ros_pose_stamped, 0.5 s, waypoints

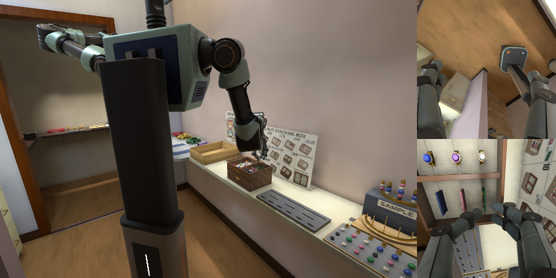R 498 -322 157, 10 -8 -99, 75 -65 13, 13, tips 0 -16 146, 12 14 146, -12 15 147. L 385 489 612, 0 0 -100, 0 -100 0, 126, tips 0 75 145, 12 -74 147, -12 -74 147. Base. Camera -590 -383 569, 91 31 -26, 31 -95 -5
right_pose: {position: {x: 0.4978, y: -0.3219, z: 0.1570}, orientation: {x: 0.908, y: 0.413, z: 0.030, w: 0.058}}
right_gripper: {position: 0.0132}
right_thumb: {thumb_x: 0.0000, thumb_y: -0.0158, thumb_z: 0.1459}
right_index: {index_x: 0.0115, index_y: 0.0144, index_z: 0.1464}
right_middle: {middle_x: -0.0115, middle_y: 0.0145, middle_z: 0.1471}
left_pose: {position: {x: 0.3849, y: 0.4888, z: 0.6120}, orientation: {x: 1.000, y: 0.000, z: -0.001, w: 0.001}}
left_gripper: {position: 0.1261}
left_thumb: {thumb_x: 0.0000, thumb_y: 0.0751, thumb_z: 0.1454}
left_index: {index_x: 0.0115, index_y: -0.0741, index_z: 0.1465}
left_middle: {middle_x: -0.0115, middle_y: -0.0741, middle_z: 0.1465}
base: {forward: 0.0000, left: 0.0000, turn_left: 0.000}

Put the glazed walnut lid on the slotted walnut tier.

right_pose: {position: {x: 0.4978, y: -0.3218, z: 0.1632}, orientation: {x: 0.909, y: 0.413, z: 0.029, w: 0.058}}
right_gripper: {position: 0.0139}
right_thumb: {thumb_x: 0.0000, thumb_y: -0.0161, thumb_z: 0.1459}
right_index: {index_x: 0.0115, index_y: 0.0149, index_z: 0.1464}
right_middle: {middle_x: -0.0115, middle_y: 0.0139, middle_z: 0.1471}
left_pose: {position: {x: 0.3849, y: 0.4889, z: 0.6120}, orientation: {x: 1.000, y: 0.000, z: -0.001, w: 0.001}}
base: {forward: 0.0004, left: 0.0000, turn_left: 0.001}
